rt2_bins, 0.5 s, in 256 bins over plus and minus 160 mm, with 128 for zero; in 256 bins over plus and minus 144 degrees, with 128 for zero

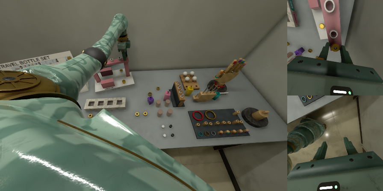R 332 -378 272, -1 0 -100, 51 -86 0, 54. L 543 515 214, 0 0 -100, 86 51 0, 35. Base. Head 35 56. Camera 94 41 665, 46 32 -83, 57 -82 0

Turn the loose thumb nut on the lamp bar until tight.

0 128 128 128 128 128 128 129 128 128 128 128 128 119 254 128 128 128 128 128
